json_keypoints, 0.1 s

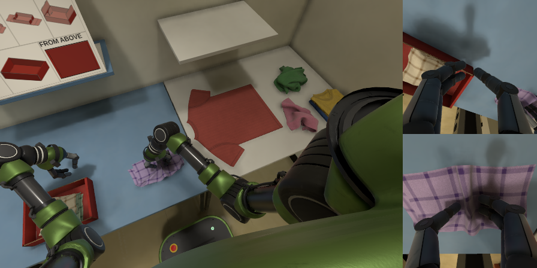R 466 13 17, 0 0 -100, 6 -100 0, 31, tips 0 -25 145, 12 23 146, -12 23 146. L 550 341 110, 0 0 -100, 39 -92 0, 14, tips 0 16 145, 12 -15 147, -12 -15 147. Base. Camera 94 -26 842, 46 -21 -86, -41 -91 0
{"right": {"points": [466.6, 12.7, 136.7, 464.8, 38.4, 16.8, 467.7, -12.5, 16.6], "thumb": [0.0, -25.2, 144.7], "index": [11.5, 23.3, 145.8], "middle": [-11.5, 22.6, 145.7]}, "left": {"points": [549.7, 341.0, 230.1, 556.3, 325.7, 110.1, 542.9, 356.9, 110.2], "thumb": [0.0, 15.6, 145.0], "index": [11.5, -15.5, 146.7], "middle": [-11.5, -15.3, 146.6]}, "base": [0.0, 0.0, 0.000]}

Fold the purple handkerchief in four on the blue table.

{"right": {"points": [465.9, 12.0, 135.2, 464.1, 43.4, 15.5, 467.5, -17.2, 14.9], "thumb": [0.0, -31.3, 145.8], "index": [11.5, 30.2, 146.8], "middle": [-11.5, 29.4, 147.0]}, "left": {"points": [549.9, 341.1, 230.0, 556.4, 325.7, 110.0, 543.0, 357.0, 110.1], "thumb": [0.0, 16.5, 145.3], "index": [11.5, -15.6, 146.6], "middle": [-11.5, -15.8, 146.9]}, "base": [0.0, 0.1, 0.000]}
